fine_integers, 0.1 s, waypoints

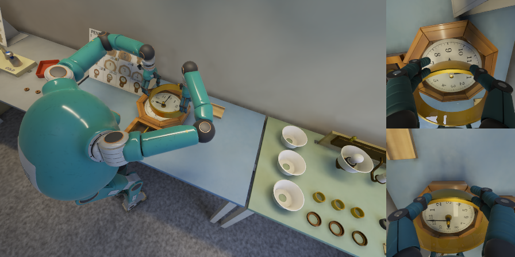R 516 -147 151, 0 -1 -100, -92 -40 1, 76, tips 0 -46 145, 12 45 146, -12 49 146. L 446 78 151, 1 1 -100, 98 18 1, 76, tips 0 46 146, 12 -46 147, -12 -48 146. Base. Camera 28 -619 907, 44 37 -82, 72 -69 7
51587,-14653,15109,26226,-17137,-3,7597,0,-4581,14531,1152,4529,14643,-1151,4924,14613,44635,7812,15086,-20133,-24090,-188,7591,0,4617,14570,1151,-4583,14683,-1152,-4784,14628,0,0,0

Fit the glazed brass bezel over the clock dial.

51523,-14409,15258,26239,-17190,-95,7252,0,-4494,14529,1152,4493,14643,-1151,4554,14618,44766,7521,15196,-20273,-24063,-130,6098,0,4500,14559,1152,-4604,14693,-1152,-4383,14628,90,838,-62
